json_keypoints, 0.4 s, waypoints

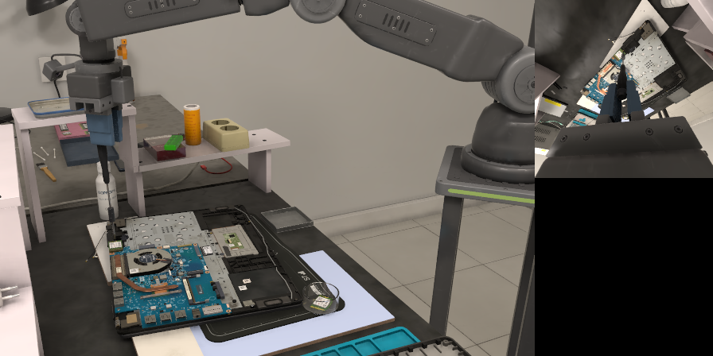R 593 187 212, 1 0 -100, 7 -100 0, 13. Camera 42 901 477, 34 -87 -36, -93 -36 0
{"arm": {"points": [592.0, 186.6, 332.2, 591.5, 203.2, 212.3, 593.7, 170.7, 212.2]}}

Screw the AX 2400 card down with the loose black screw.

{"arm": {"points": [592.1, 186.6, 329.9, 591.8, 200.3, 209.9, 593.5, 173.7, 209.8]}}
